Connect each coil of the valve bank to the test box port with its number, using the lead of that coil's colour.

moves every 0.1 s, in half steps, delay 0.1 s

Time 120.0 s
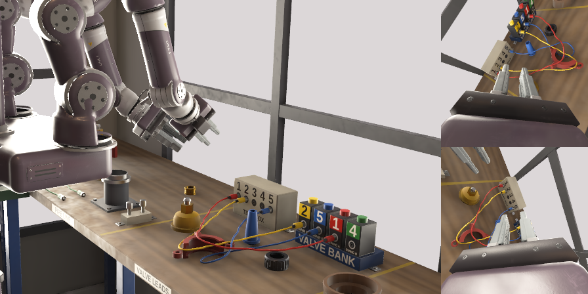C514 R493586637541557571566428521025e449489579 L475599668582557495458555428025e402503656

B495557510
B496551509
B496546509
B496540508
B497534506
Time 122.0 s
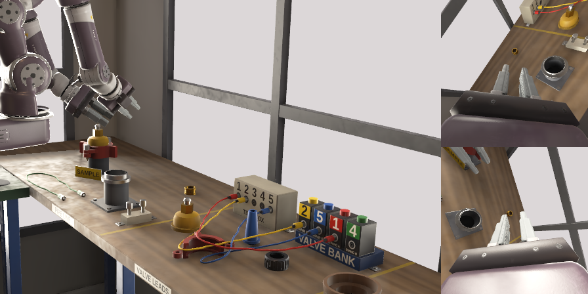C514 R434586717532557575563428528025e396489654 L413599746582557504466555423025e341503725

B510537507
B507526505
B503513503
hold
hold
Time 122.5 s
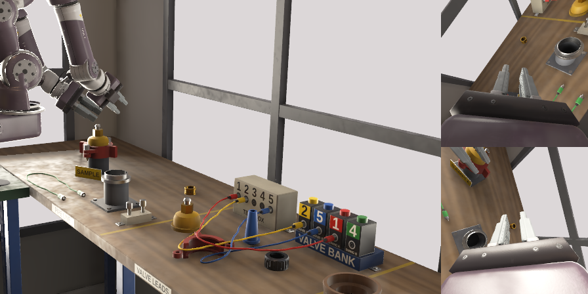C514 R425586732531557576562427530025e386489671 L402599761582557506468555423025e330503741

hold
hold
hold
L487518494493506505511
L477540480488514514500
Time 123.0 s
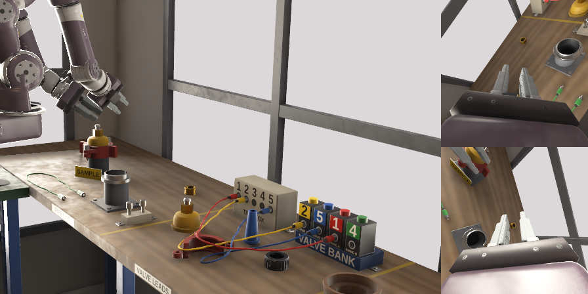C514 R425586731531557576562428529025e386489671 L403599759582557505467554423025e330503740

L468562471483524522500
L459576463476530527500
L454586459471532530500
L452592458471534532500
L455594461471536532500
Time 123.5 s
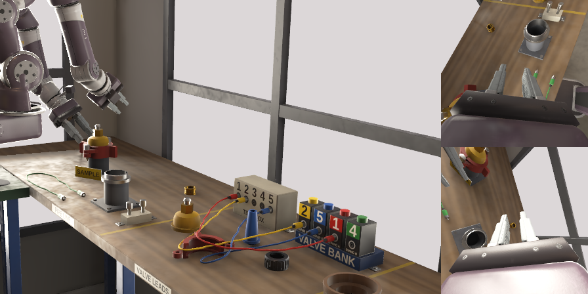C514 R425586731531557576562427529025e386489671 L393618751564572474439528426036e337509751

L463590466473534530500
L476580474480524523500
L489568482488514514500
L496552489495508507500
L499536494
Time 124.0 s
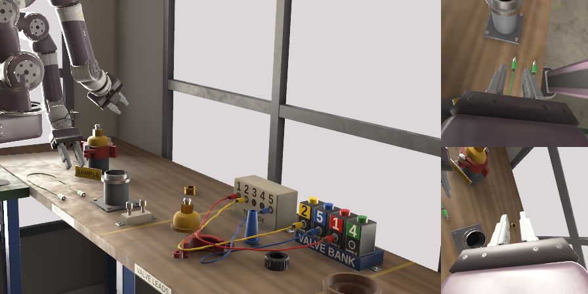C514 R425586731531557576562428529025e386489671 L387640744540576449421500439036e349527763

L500516498
L498504498
hold
hold
hold
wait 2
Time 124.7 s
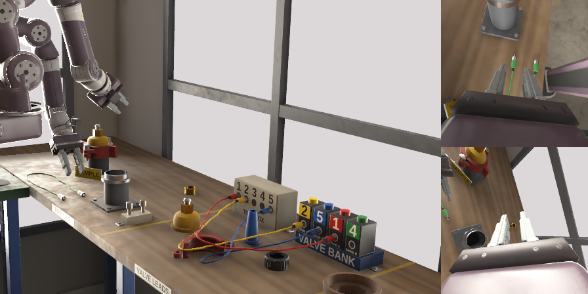C514 R425586731531557576562428529025e386489671 L387644744539576448420500440036e351532764

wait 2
L503514490
L509528483
L516540476
L518544474502498500500
L516542474
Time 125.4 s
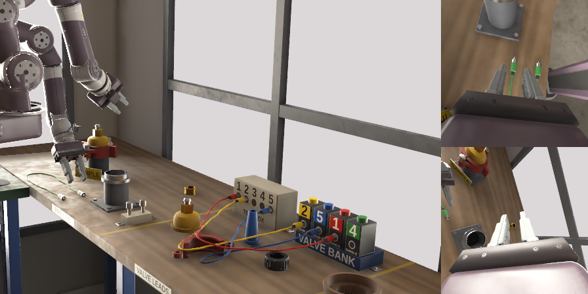C514 R425586731531557576562428529025e386489671 L389650740539576448420500440036e353537762

L513534478
L511526483
L506516489
L503508494
hold
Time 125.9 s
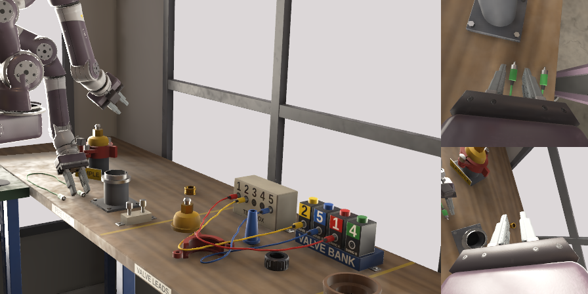C514 R425586731531557576562428529025e386489671 L392658736539577449421500439036e357546758

hold
hold
hold
R498498500500500500511 L498500500500500498464
hold
hold
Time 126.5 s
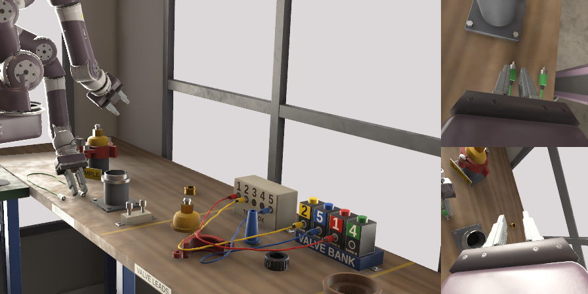C514 R425586731531557576562428529036e386489671 L392658735539577449421500439014e357546758

L502500500500500500500
hold
hold
L498496500
L498488500
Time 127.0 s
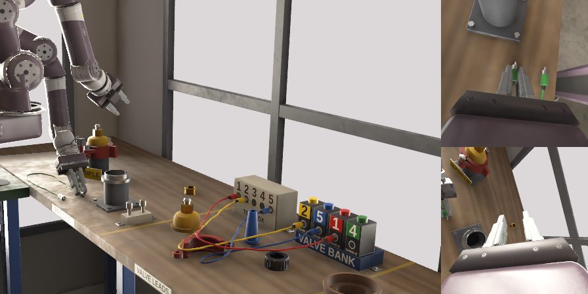C514 R425586731531557576562428529036e386489671 L393658736539577449421500439013e357546758

L498476498
L498468498
L498462500
L500454500
R490506499495500503500 L507450505
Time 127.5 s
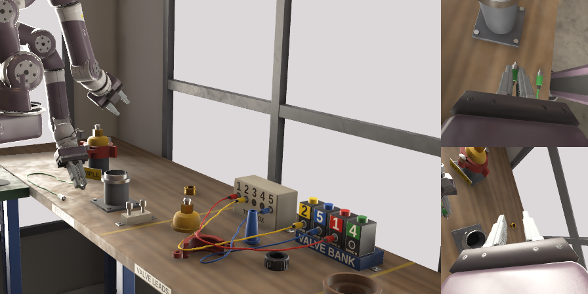C514 R425586731531557576562428529036e386489671 L393651736539577449421500439013e356540757

R476518498489500508500 L519448511
R458534498481500515500 L526448518
R440548497472498522500 L533452521
R426562495462498525500 L537456524
R414574493454498525500 L537460524
